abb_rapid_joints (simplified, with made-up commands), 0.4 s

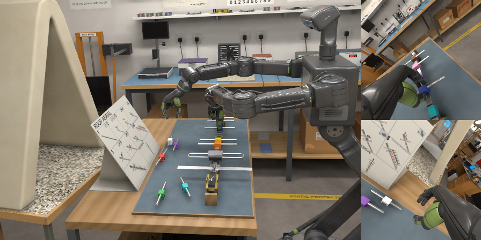R joints 91 19 -92 53 70 -58 39, 707 -141 123, -1 0 -100, 100 3 -1, 32, tips 14 23 125, 23 70 125, 6 70 125, -10 40 66, -22 39 59. L joints 83 9 -90 77 100 -53 -26, 473 -119 77, -1 -1 -100, -2 100 -1, 18, tips 14 -30 124, 24 -62 126, 6 -63 125, -10 -42 56, -22 -42 51. Torso joints 406. Base. Camera 378 1609 683, 15 -94 -31, -99 -14 -5
T_ROB_R: MoveAbsJ [90.7,19.3,-92.3,53.2,69.9,-58.4,38.8], v10, fine, tool0;
T_ROB_R: g_MoveTo 32.4;
T_ROB_R: Set_thumb [14.4,22.8,124.7];
T_ROB_R: Set_index [23.3,70.4,125.4];
T_ROB_R: Set_middle [6.2,70.2,125.0];
T_ROB_R: Set_ring [-9.5,39.8,66.4];
T_ROB_R: Set_little [-21.6,39.1,59.2];
T_ROB_L: MoveAbsJ [83.5,9.5,-90.1,77.2,99.9,-53.1,-26.4], v10, fine, tool0;
T_ROB_L: g_MoveTo 17.9;
T_ROB_L: Set_thumb [14.3,-29.9,124.4];
T_ROB_L: Set_index [23.7,-62.4,125.6];
T_ROB_L: Set_middle [5.7,-63.0,125.0];
T_ROB_L: Set_ring [-9.9,-42.0,56.3];
T_ROB_L: Set_little [-21.8,-41.5,50.8];
Set_torso [406.3];
Set_base [0.0,0.0,0.0];

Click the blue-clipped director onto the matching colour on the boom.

T_ROB_R: MoveAbsJ [90.7,19.3,-92.3,53.1,69.9,-58.4,38.8], v10, fine, tool0;
T_ROB_R: Set_thumb [14.5,22.8,124.7];
T_ROB_R: Set_ring [-9.6,39.8,66.6];
T_ROB_R: Set_little [-21.4,39.1,59.3];
T_ROB_L: MoveAbsJ [86.3,11.5,-89.0,79.1,99.5,-54.3,-21.3], v80, fine, tool0;
T_ROB_L: g_MoveTo 29.2;
T_ROB_L: Set_thumb [15.2,-24.6,124.3];
T_ROB_L: Set_index [23.7,-68.4,125.6];
T_ROB_L: Set_middle [5.7,-68.1,124.8];
T_ROB_L: Set_ring [-9.9,-40.7,62.6];
T_ROB_L: Set_little [-20.8,-39.3,56.0];
